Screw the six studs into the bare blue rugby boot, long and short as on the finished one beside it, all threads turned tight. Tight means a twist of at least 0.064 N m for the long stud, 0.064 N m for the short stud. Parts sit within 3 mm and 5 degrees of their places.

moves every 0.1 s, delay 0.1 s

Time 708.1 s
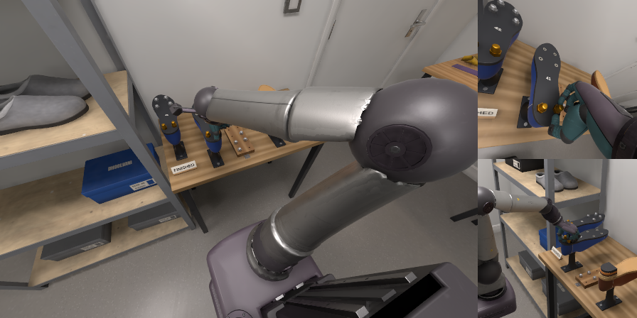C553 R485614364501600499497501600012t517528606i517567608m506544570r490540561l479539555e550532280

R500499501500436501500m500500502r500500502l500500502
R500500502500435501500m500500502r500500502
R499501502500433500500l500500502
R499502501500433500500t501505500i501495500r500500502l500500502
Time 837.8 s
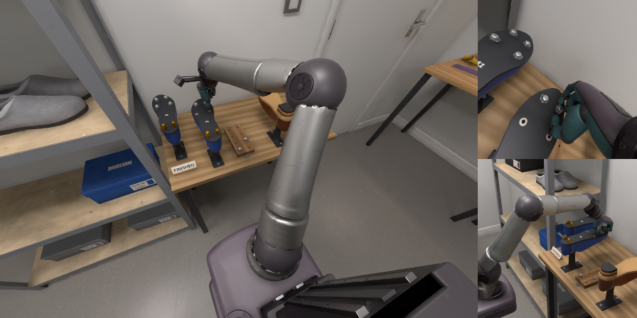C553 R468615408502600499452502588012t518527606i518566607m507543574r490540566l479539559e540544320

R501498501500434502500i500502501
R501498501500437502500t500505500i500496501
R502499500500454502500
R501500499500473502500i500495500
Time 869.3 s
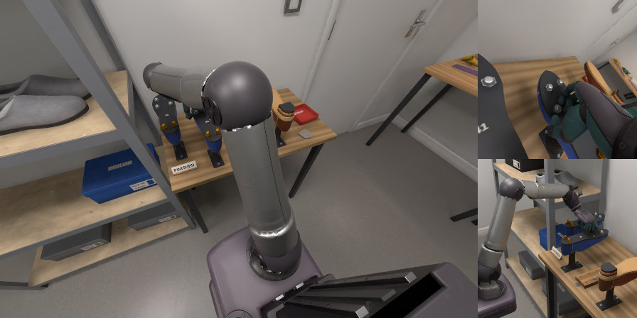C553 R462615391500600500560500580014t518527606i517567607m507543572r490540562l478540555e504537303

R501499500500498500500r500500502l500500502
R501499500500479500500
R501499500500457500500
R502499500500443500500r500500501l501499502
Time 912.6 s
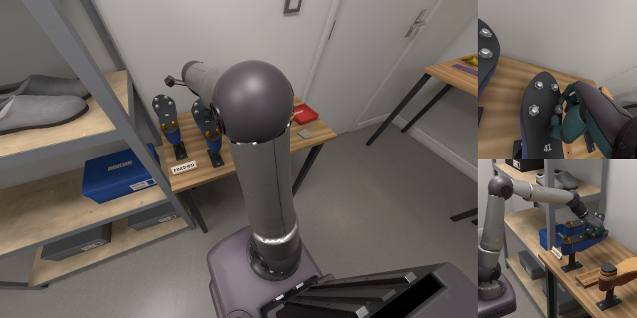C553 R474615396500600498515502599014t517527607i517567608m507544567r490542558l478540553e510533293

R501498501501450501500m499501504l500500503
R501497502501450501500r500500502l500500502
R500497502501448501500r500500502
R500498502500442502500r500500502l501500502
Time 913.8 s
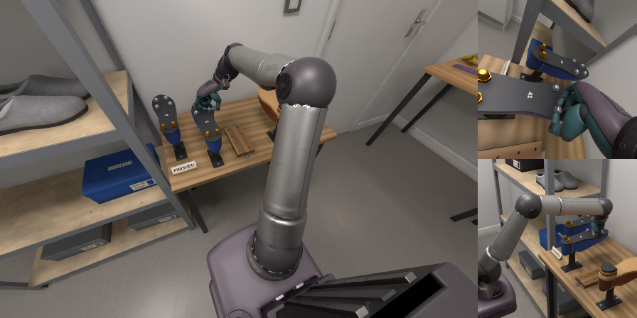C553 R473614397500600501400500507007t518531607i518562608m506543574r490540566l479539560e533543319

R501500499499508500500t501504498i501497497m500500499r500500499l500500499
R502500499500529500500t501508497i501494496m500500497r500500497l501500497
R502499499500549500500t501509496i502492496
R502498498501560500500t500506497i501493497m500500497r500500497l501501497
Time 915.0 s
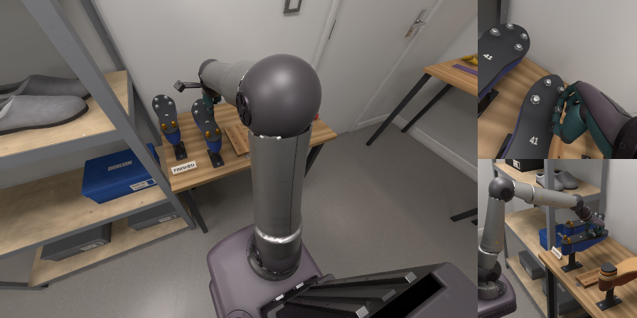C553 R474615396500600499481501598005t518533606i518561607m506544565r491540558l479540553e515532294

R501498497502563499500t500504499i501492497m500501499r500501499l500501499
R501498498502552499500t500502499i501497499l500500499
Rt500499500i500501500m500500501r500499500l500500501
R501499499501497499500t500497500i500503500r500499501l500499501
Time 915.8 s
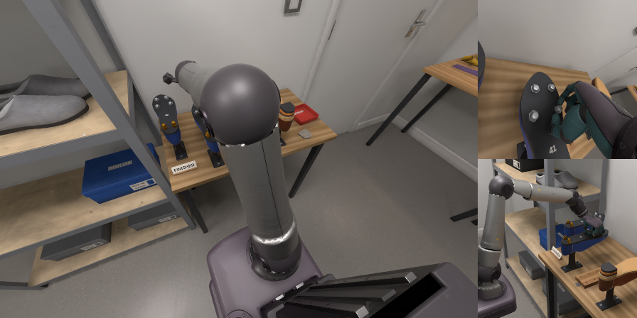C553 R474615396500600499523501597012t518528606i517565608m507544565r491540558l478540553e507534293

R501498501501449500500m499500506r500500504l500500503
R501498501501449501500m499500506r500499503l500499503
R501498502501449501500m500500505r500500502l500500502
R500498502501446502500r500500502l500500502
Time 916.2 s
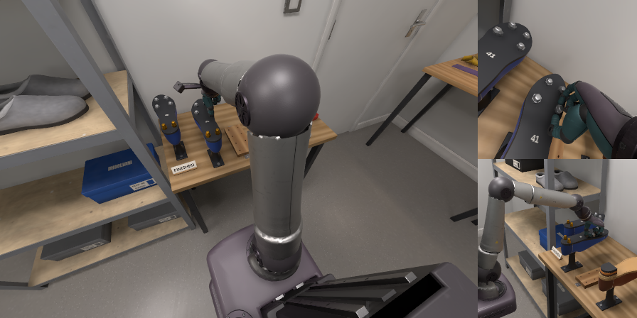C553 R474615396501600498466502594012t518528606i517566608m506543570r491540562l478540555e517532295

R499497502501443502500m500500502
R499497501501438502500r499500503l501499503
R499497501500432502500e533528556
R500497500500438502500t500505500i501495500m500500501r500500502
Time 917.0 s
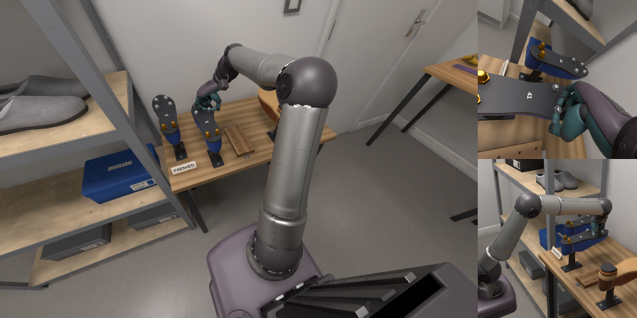C553 R473614397501600501400501509007t518531606i518562608m506543574r490540566l479539559e534543318

Rt500499500i500499500
Rt501504498i501497497m500500499r499501499l500500499
Rt501508497i501494496m500500497r500500497l500500497
Rt501508496i502492495l501500497
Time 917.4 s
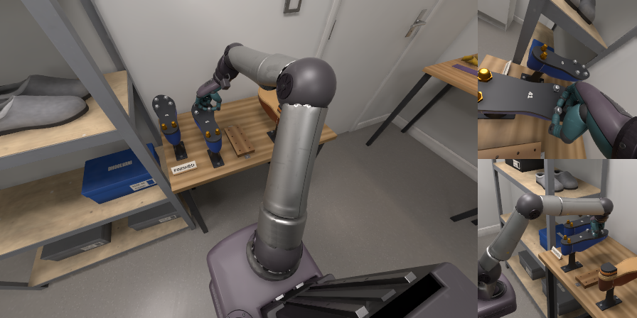C553 R473614397500600500400500505007t517529606i518560608m506543574r491540566l479539559e534543319

R501499499500511500500t501508497i502491496m500500497r500500497l501501497
R501500499500532500500i502490496m500500497r500500497l501501497
R502500499500551500500t500508497m500500497
R502500498500560501500m500500497r500500497l500500498
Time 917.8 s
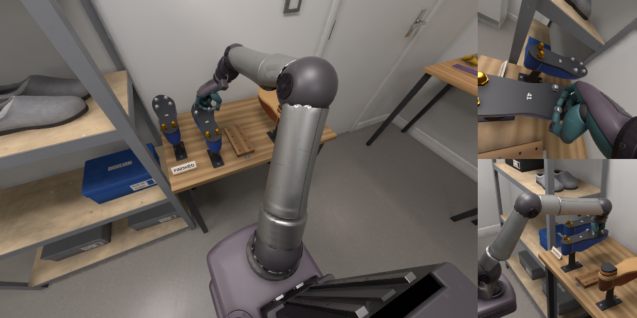C553 R473614397501600500401501516005t518532606i519560608m506543570r490540562l479540555e533541316

R502501498501562501500i501490495m500500497r500500497l500500498
R502501498501559501500
R502501498501555500500m500500497r500501498l500501498
R502501497501552501500
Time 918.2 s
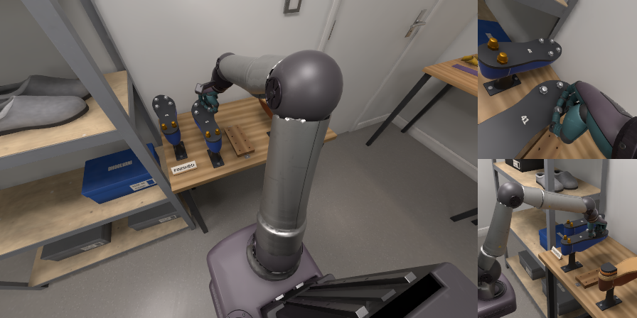C553 R474614397501600499432501574004t518532606i518560608m506543566r491540558l479540553e525534302

R502501497501551501500
R502501497501550500500m500501498r499501499l500501499
R501500497501551500500
R501501497501558499500
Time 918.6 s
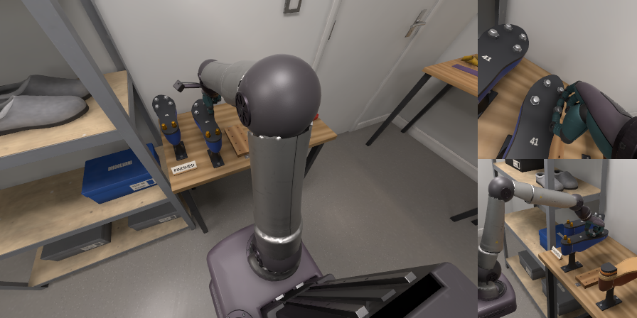C553 R474614397500600499482501598004t518533606i518561608m506543564r490541557l479541551e515532294

R501500497501563499500t500506497i501492496m500501500r500501499
R501500497501551499500t500502499i501497499m500500501r500501500
R501500497501529499500t500499500i500501500r500500501
R501500498501493499500t500496501i500503500m500499500r500499501
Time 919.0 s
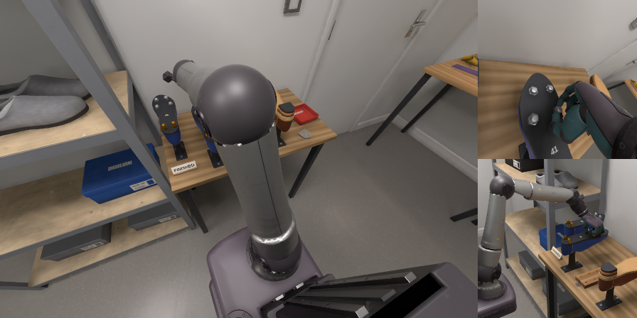C553 R474614396499600499543501590005t518533606i518561608m506545563r490542556l478542551e502535294

R501500500500463500500t499494501i499505500r500499500
R502500500500447500500
R501499501501445500500t500498500
R501498501501447500500t500500499i500502500m500500502r500500501l500499501
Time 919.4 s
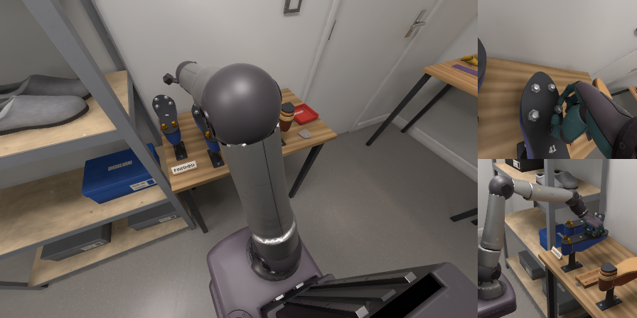C553 R474615396500600499522501598012t518527607i518565608m506544563r490541557l478542551e507533293

R500498501501449500500
R501498501501450500500
R501498501501449501500i500501500r500500501
R500498501501446501500
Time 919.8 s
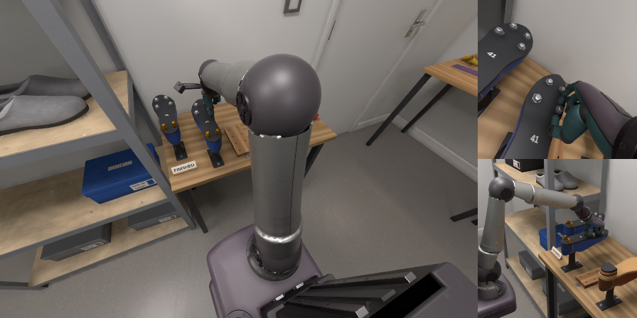C553 R474615396501600498465502594013t518527606i518567608m506544565r490541558l478541552e518532295

R500498501501442502500
R499498501501437502500
R499498501500431502500
R500498500500440502500t500505500i500495500m500500509r500499508l501498508
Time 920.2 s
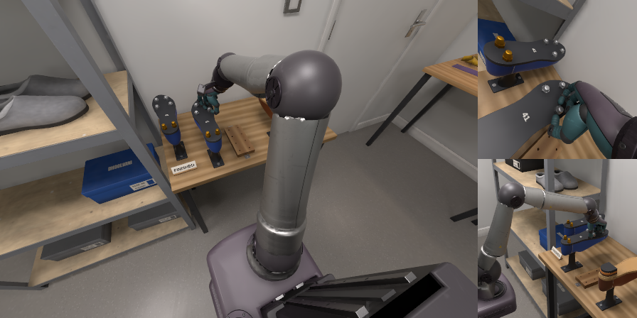C553 R474615397502600499417502556013t518527606i518567608m506544565r490541558l478541552e528535306

R501498500500460502500
R502499499500480501500i500495500
R501499499500492500500t500497500i501495500
Ri501495500
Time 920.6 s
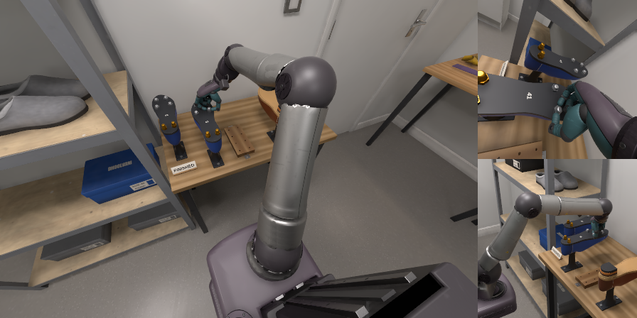C553 R473614397500600500400500508007t518531606i518563608m506543573r490540566l479538559e533543318

Ri501495500
R501500499500512500500t500502499i500498498r500500499l500501499
R502500499500534500500t500507498i500495496m500500497r500500497l500500498
R503500498500552500500t500510497i501493495l501500497
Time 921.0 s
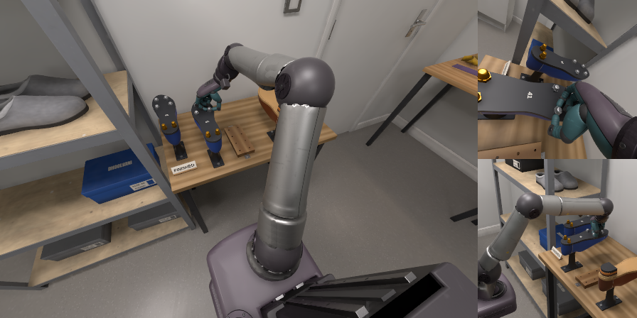C553 R473615397500600500400500508009t518528606i518559608m506544574r490540566l479539560e533543319

R503499498501561500500t501508497m500500497r500500497l501501497
R503499498501562500500t501508497i502491496m500500497r500500497l501501497
R503499497501559501500i502490496m500500497r500500497
R502499497501555501500m500500497r500500497l500500498
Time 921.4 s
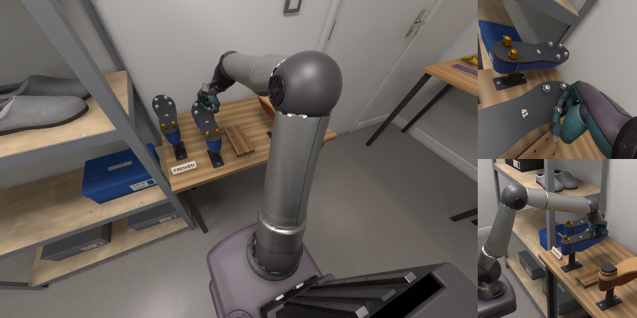C553 R474615397501600499422502563005t518532605i518560607m506544570r490540562l479540556e527535304

R501500497501552501500m500500497r500500497l500500498
R501500497501551501500
R501500497501551500500m500500497r500501498l500501498
R501499497501552500500
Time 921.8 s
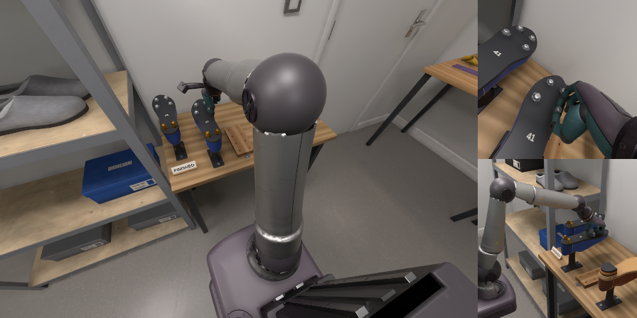C553 R474615397500600499470501595005t518533606i519561608m507544567r490540559l479540553e517532295

R500500497501558499500m500500497r500501498l500501498
R500499497501562499500t500504498i501492496
R500499497502549499500t500502499i500497499m500500501r499500500l500500501
R500499498502530499500t500499500i500501500r500500501
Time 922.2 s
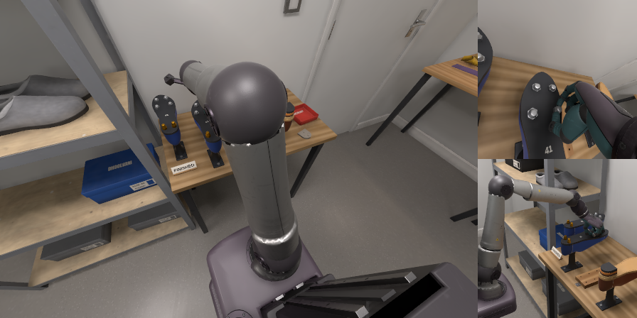C553 R474615396499600498522502598005t518533606i519561608m507544564r491541557l479541552e505534293

Rt500496500i500503500
Rt500494501i500505500
hold
Rt500498500r500500501
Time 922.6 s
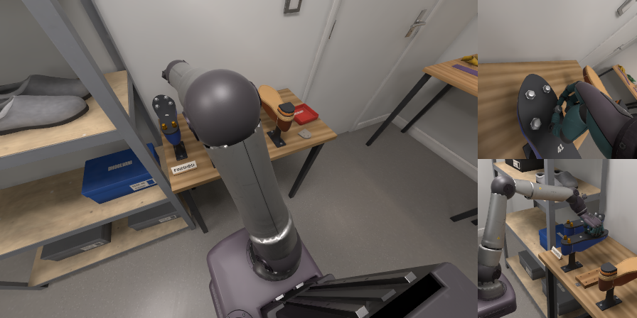C553 R474615396500600500554500584010t518529606i518564608m507544565r491541558l478541553e499536295

Rt499500500m500500504r500500502l500500502
Rm500500506
R501499499500496500500i499500499m500500506r499500504l501498503
R502500500500477500500m500500505r499500504l501498503
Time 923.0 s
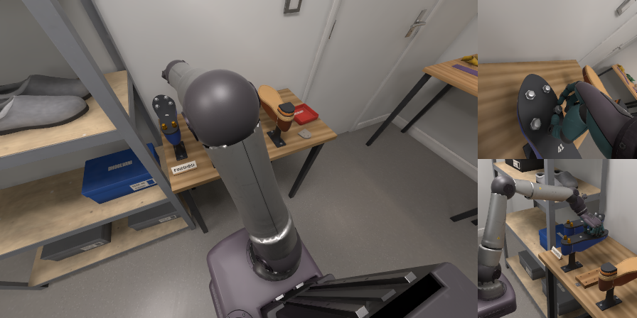C553 R474615396500600500554500584013t518527606i518567608m507544569r491541560l478541554e499536295

R502500500500456500500l500499504
R502500500500445500500m500500502r500500502
R501498500500444501500r500500502l500500502
R501498501501447501500r500500502
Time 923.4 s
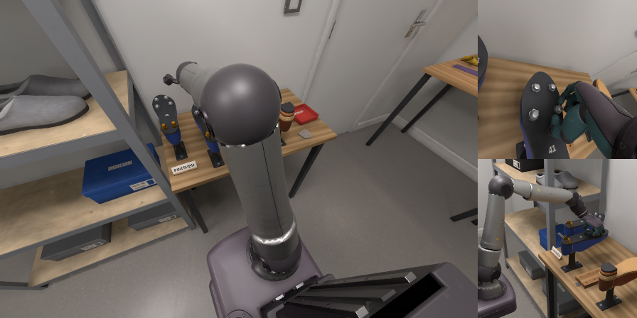C553 R474615396500600499521501598013t518527606i517567607m507544573r490540564l478539558e507533293

R501498502501449501500
R501498502502450501500r500500501
R501498502501449501500
R500498501501446501500i500500501
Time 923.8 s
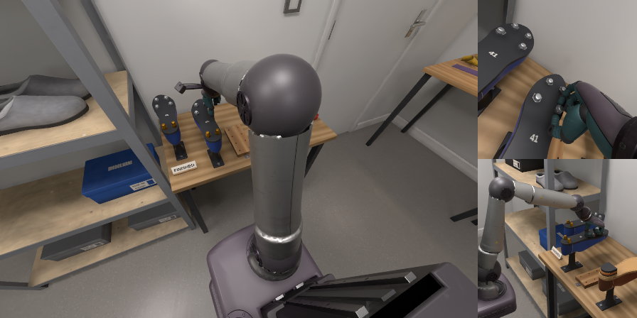C553 R474615396501600498470502595013t518527606i517566607m507544574r490540565l478539559e518532296

R499498501501442501500
R499498500500436502500
R499498500500431502500t500501500i500499500
R500498500500442502500t500505500i501495500
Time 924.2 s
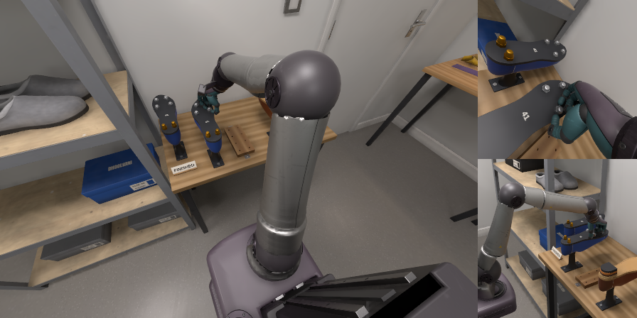C553 R474615397502600499416502554013t518527606i517566608m507544574r490540566l478539559e528536306

R501498500500462502500
Ri501495500
Rt500498500i500495500
Ri500499500
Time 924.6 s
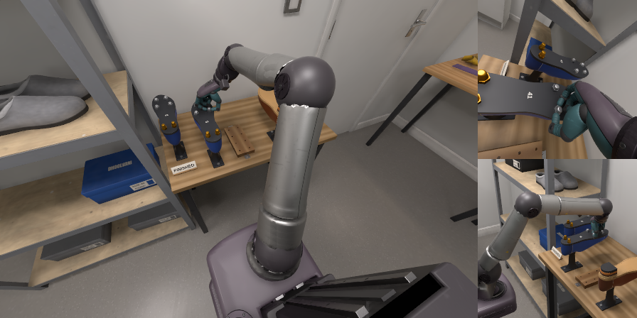C553 R473615397500600500400500507007t518531607i518562608m507544574r490540566l478539559e533543318

Rt500502498i500497498r500500499
R501500499500514500500t500507497i501494496m500500497r500500497l501500498
R501500499500537500500t501509496i502492495
R502499499500554500500m500500497r500500497l501501497
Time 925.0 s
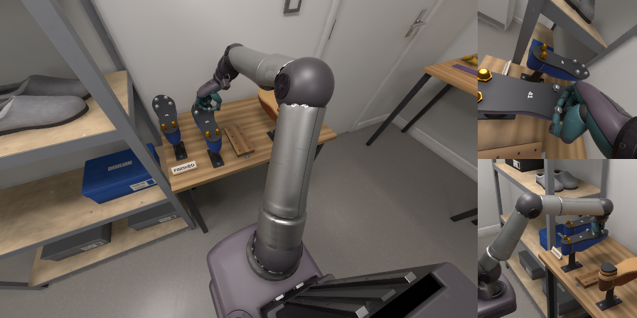C553 R473615397500600500400500508006t517531606i518560607m507544573r490540565l479539559e533543318

R502499498501561500500t501508497i502490496m500500497r500500497l501501497
R502499498501561500500m500500497
R502499497501558501500m500500497r500500497l500500498
R502500497501554501500m500500497r500501497l500500498
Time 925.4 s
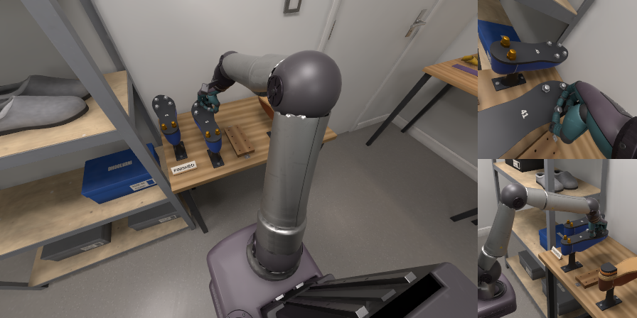C553 R474615397501600499423501564005t518532606i519560608m507544569r490540561l479540555e526535304

R501500497501552501500
R501500497501551500500i501490495m500500497r500501497l500501498
R501500497501550500500
R501499497501552500500
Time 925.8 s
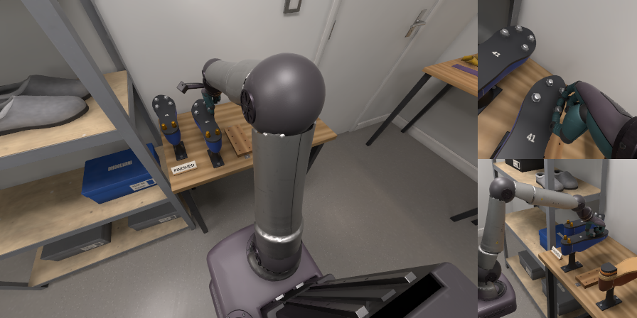C553 R474615397500600499465501594005t518533606i519561608m507544566r490541559l479540553e516532295

R501499497501559499500m500501498r500501499l500501499
R501499497501562499500t500505498i501493497m500501499
R500499497502547499500t500501499i501498499m500500501
R500499498502523499500t500499500i500501500m500499501r500499500l500499501
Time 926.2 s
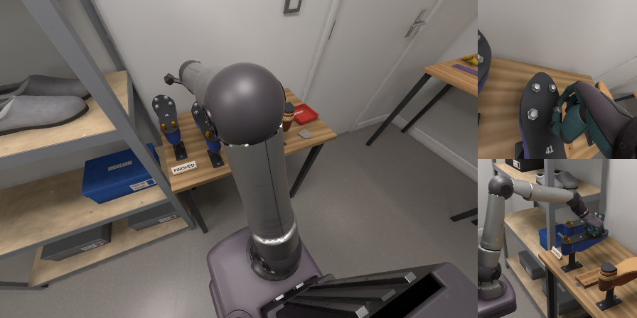C553 R474615396499600498524502597005t519533606i518561608m507544564r490542557l478541552e504534293

R501499499501487499500t500496500i500503500
R501500500500458499500t499494502i499505500
R501499500500446500500t499496500
R502499501500445500500
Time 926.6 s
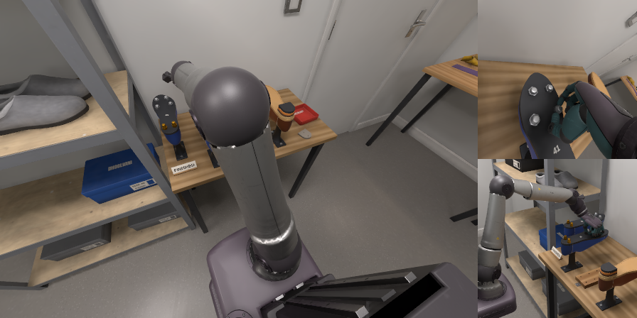C553 R474615396500600500541500591008t519531606i518563608m507544564r490541557l478541552e504534293

R501498501501447500500t500500499i500501500
R501498501501449500500
R501498501501451501500
R501498501501451501500
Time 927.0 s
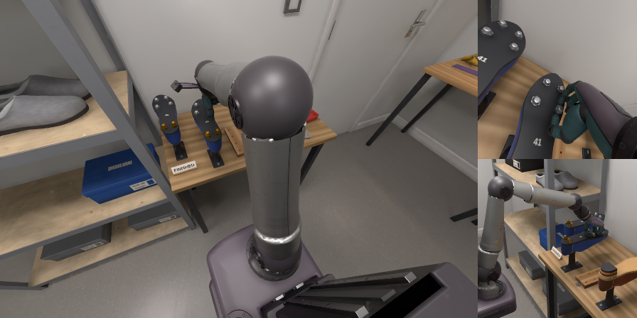C553 R474615396501600498475502597012t518528606i518566608m507544564r490541557l478540552e515532294

R500498501501447501500
R500498501501442501500
R499498501501436502500
R499498501500431502500t500501500i500499500m500500503r500500502l501500502
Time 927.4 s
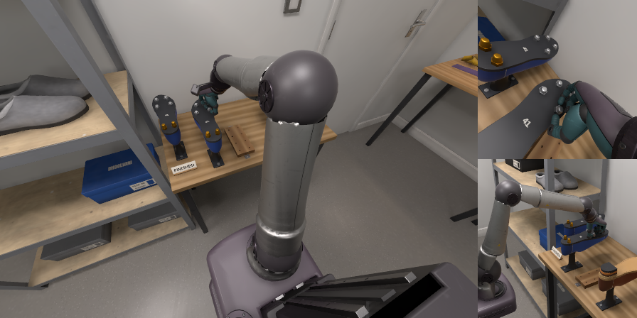C553 R474615397502600499427502568012t518528606i518566608m507544564r490541557l478540552e525534303

R500498500500442502500t499505501i500495500m500500510r500499509l501499507
R501498500500462502500
R502499499t500499500i501495500
Ri501495500
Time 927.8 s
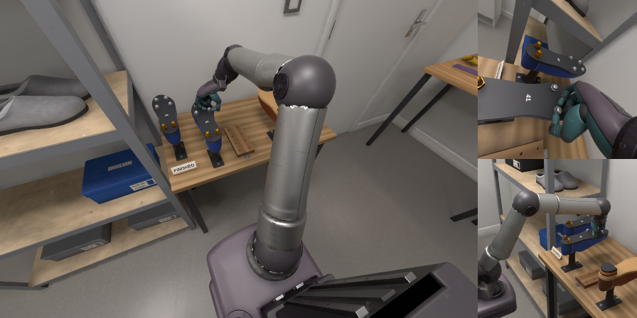C553 R473615397500600500401500511008t517530607i518563608m507543572r490540564l479539558e532542317

Rt500497499i501495500
Rt500501499i500498499
Rt500506498i500496497m500500498r500500498l500500498
Rt500509497i501493495m500500497r500500497
